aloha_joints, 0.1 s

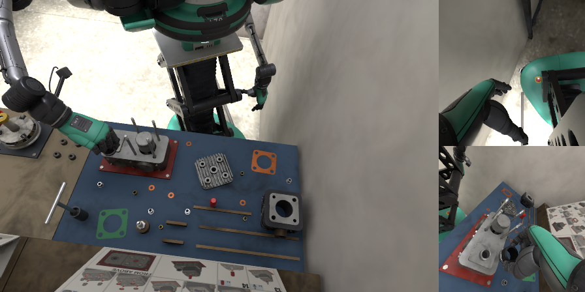R joints 99 124 -107 128 112 -58 -62, 271 -390 918, 1 -1 -100, 58 81 0, 18, tips 15 24 124, 15 69 125, 7 45 63, -10 42 56, -22 42 51. L joints -48 5 0 123 1 -75 34, 73 212 636, -59 -27 -76, -63 -43 65, 96, tips 15 12 123, 21 -106 124, 4 -106 125, -13 -107 122, -28 -104 102. Torso joints 272. Base. Camera 683 -263 1522, -42 24 -87, 40 91 6
[-0.844, 0.085, -0.001, 2.150, 0.009, -1.310, 0.595, 1.00, 0.015, 0.012, 0.123, 0.021, -0.106, 0.124, 0.004, -0.106, 0.125, -0.013, -0.107, 0.122, -0.028, -0.104, 0.102, 1.729, 2.170, -1.865, 2.227, 1.954, -1.020, -1.081, 0.19, 0.015, 0.024, 0.124, 0.015, 0.069, 0.125, 0.007, 0.045, 0.063, -0.010, 0.042, 0.056, -0.022, 0.042, 0.051, 0.272, 0.000, 0.000, 0.000]

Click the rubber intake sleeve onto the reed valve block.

[-0.843, 0.084, -0.002, 2.151, 0.008, -1.311, 0.596, 1.00, 0.015, 0.012, 0.123, 0.021, -0.106, 0.124, 0.004, -0.106, 0.125, -0.013, -0.107, 0.122, -0.028, -0.104, 0.102, 1.717, 2.262, -1.793, 2.305, 1.999, -1.127, -1.125, 0.04, 0.020, 0.065, 0.106, 0.023, 0.028, 0.106, 0.007, 0.045, 0.063, -0.010, 0.043, 0.056, -0.021, 0.042, 0.051, 0.272, 0.000, 0.000, 0.000]
